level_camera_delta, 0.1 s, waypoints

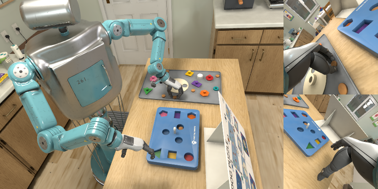R -119 721 416, 0 100 0, 100 0 -5, 96, tips 15 -12 123, 21 106 124, 4 106 125. L 84 864 873, 1 100 -1, -97 1 22, 20, tips 15 -27 125, 24 -63 125, 7 -61 125. Base. Camera 883, -10 68 72, 99 14 0

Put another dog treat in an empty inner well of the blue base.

R500500500t500500500 L502503501500500499482t501497499i500505500m500501499 B500500500
